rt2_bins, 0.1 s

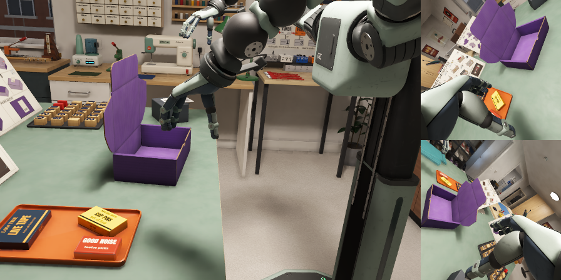R 467 -292 326, 21 14 -97, 78 57 25, 81, tips 13 -10 103, 18 88 105, 4 89 106, -11 90 102. L 474 327 220, 0 0 -100, -87 50 0, 81, tips 12 8 104, 18 -86 105, 3 -86 106, -10 -87 102. Base. Camera 470 963 442, -5 -93 -36, -100 3 5

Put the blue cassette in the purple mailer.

0 127 128 128 128 128 128 0 128 128 128 128 128 128 128 128 128 128 128 128 127 128 128 128 128 128 0 128 128 128 128 128 128 128 128 128 128 128 128 136 136 125
